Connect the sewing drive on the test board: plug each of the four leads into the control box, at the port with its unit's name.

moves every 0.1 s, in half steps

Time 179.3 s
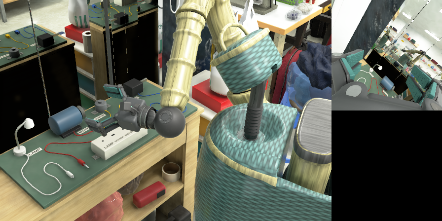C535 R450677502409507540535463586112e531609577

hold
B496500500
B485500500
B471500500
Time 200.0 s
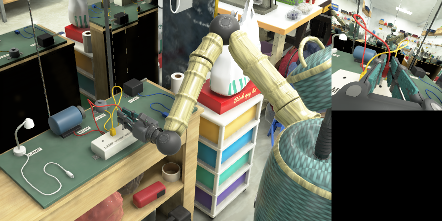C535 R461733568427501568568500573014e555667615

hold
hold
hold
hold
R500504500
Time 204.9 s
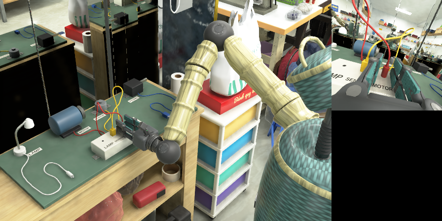C535 R461742569427500568568500573030e550673615

R528478468486500484500e522476504
R526470454478500480500e524472502
R510474448476500476500
R486484446474500472500
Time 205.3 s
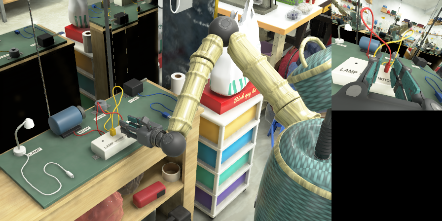C535 R465737560428520567568501573030e554668616

R464492448474500472500
R452496450474500472500
R448500454474500472500
R448500454472500472500
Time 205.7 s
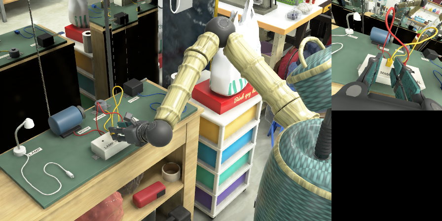C535 R456736549436548561569500573030e549668612

R448500452472498474503
R450498454474498474500
R450500456474500474504
R448502456474500474500
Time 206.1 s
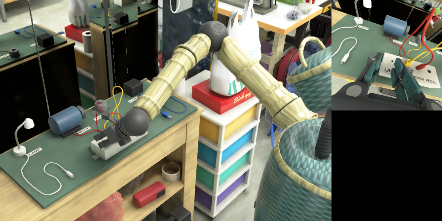C535 R445736538449571548569500572034e542671607

R446506456474498472500
R444514462474498472500
R444520468474500474503
R444526472474500474500
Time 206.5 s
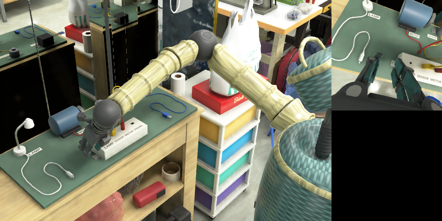C535 R433739530466588533569499573038e532677600

R444528474474500474500
R444530474474500474500
R446530476474500474500
R452526478474500474500e454560464
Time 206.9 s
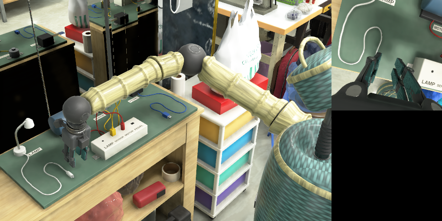C535 R420745524486598514569499573038e522688592

R462522482476500476500
R472516486482500484500
R484508492490500492500
R494502496
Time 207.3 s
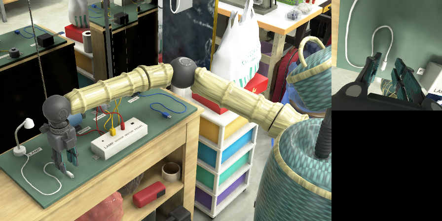C535 R414749521500600500568500573038e515697586

hold
hold
R500500500500500500500
hold
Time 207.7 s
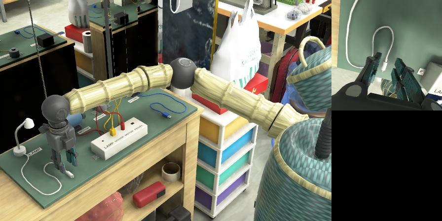C535 R414749521500600500568500573038e515697586

R500502500500500500495
R500516498
R500532496500502500493
R500534496
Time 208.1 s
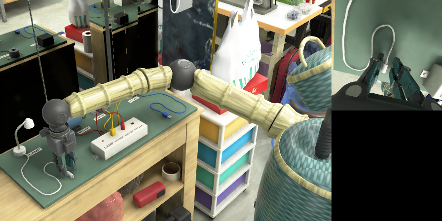C535 R414753521500600500569500572026e514698586

R500526498
R500514498
R500510498
hold
